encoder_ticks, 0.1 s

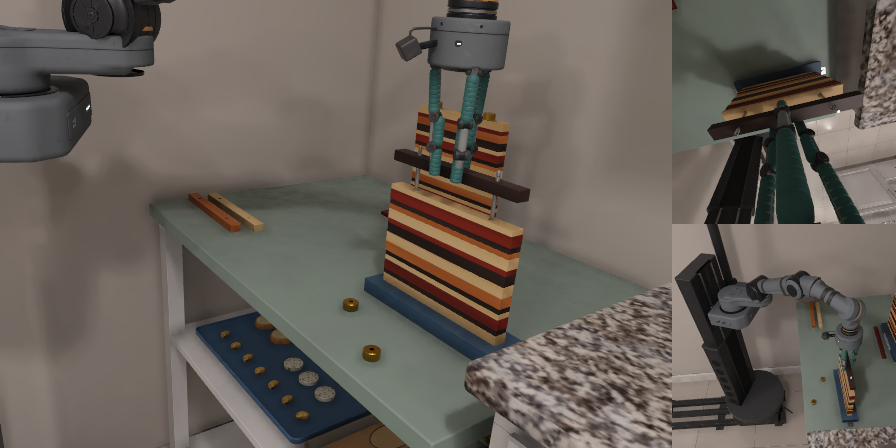R joints -7 30 57 43 -29 96 -103, 670 -177 243, 0 0 -100, 78 -63 0, 32. Torso joints 839. Base. Camera 312 -924 442, 24 91 -34, 97 -23 5
1973,2385,2694,2540,1715,3141,873,32,839,0,0,2048

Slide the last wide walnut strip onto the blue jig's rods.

1952,2410,2716,2557,1731,3093,890,24,839,0,0,2048
